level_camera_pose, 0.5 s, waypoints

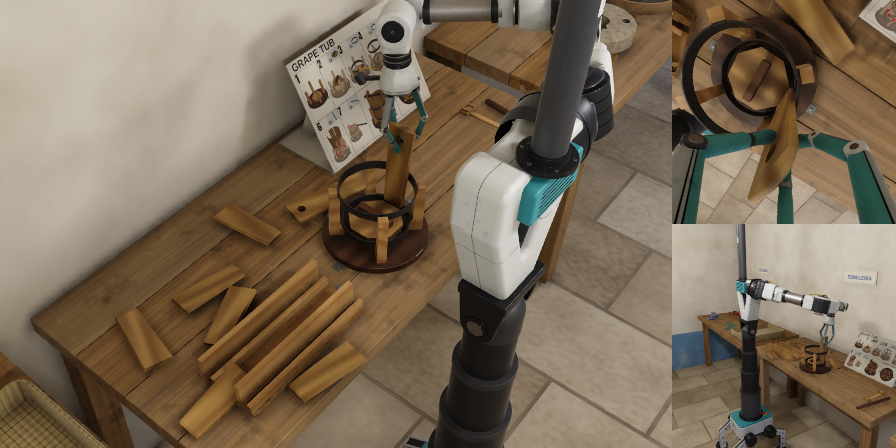R 146 1243 1480, 9 99 -13, 61 5 79, 6, tips 0 -16 198, 3 5 198, -5 5 198. Base. Camera 1459, 0 71 70, 100 0 0
R536811620509599487561505579006t500500500i500500500m500500500 B500500500

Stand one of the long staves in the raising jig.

R537813620508599485560507579012t500518494i481486490m521488490
